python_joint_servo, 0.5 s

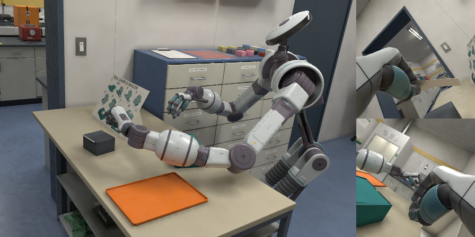R joints 49 32 -32 121 62 -37 -15, 655 46 153, 37 60 -71, 37 60 71, 20, tips 21 38 153, 30 78 154, 6 78 154. L joints 64 37 -17 69 127 -41 -80, 947 333 181, 65 -57 -50, -38 33 -86, 0, tips 22 -52 152, 25 -67 155, 9 -56 78. Torso joints 461. Base. Camera 579 1827 759, 3 -94 -33, -99 -6 9
right.servo_j([0.849, 0.561, -0.558, 2.108, 1.081, -0.649, -0.266])
right.gripper.move(0.020)
right.move_thumb(0.021, 0.038, 0.153)
right.move_index(0.030, 0.078, 0.154)
right.move_middle(0.006, 0.078, 0.154)
left.servo_j([1.111, 0.644, -0.297, 1.201, 2.214, -0.712, -1.399])
left.gripper.move(0.000)
left.move_thumb(0.022, -0.052, 0.152)
left.move_index(0.025, -0.067, 0.155)
left.move_middle(0.009, -0.056, 0.078)
torso.move(0.461)
base.move(0.000, 0.000, 0.000)

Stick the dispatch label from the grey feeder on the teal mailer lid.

right.servo_j([0.849, 0.561, -0.558, 2.109, 1.078, -0.650, -0.264])
right.gripper.move(0.021)
right.move_thumb(0.021, 0.037, 0.153)
left.servo_j([1.064, 0.661, -0.279, 1.269, 2.216, -0.702, -1.376])
left.move_thumb(0.022, -0.063, 0.148)
left.move_index(0.026, -0.056, 0.151)
left.move_middle(0.009, -0.056, 0.079)
